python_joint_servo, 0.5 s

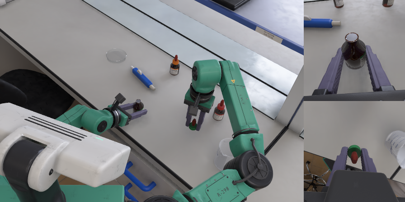R joints 73 62 -56 76 -103 106 -142, 476 -337 124, 0 0 -100, -48 -88 0, 25. L joints 53 4 -60 53 -127 22 -8, 622 -164 33, 65 -62 -44, -69 -72 0, 38. Torso joints 733. Camera -187 -139 949, 68 -6 -73, -3 -100 5
right.servo_j([1.275, 1.091, -0.971, 1.325, -1.794, 1.853, -2.484])
right.gripper.move(0.025)
left.servo_j([0.930, 0.070, -1.045, 0.929, -2.220, 0.390, -0.140])
left.gripper.move(0.038)
torso.move(0.733)

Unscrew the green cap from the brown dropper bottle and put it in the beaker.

right.servo_j([1.189, 1.364, -0.937, 1.362, -1.705, 1.805, -2.533])
right.gripper.move(0.000)
left.servo_j([1.006, -0.089, -1.009, 0.591, -2.192, 0.285, -0.192])
left.gripper.move(0.029)
